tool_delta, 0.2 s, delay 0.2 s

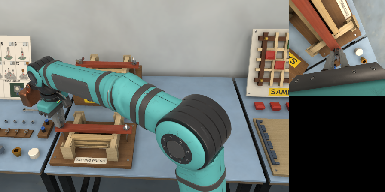R -330 688 711, 0 100 0, -41 0 -91, 17. Camera 802, -1 63 78, 100 2 0

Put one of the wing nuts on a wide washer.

R499500503501500556533
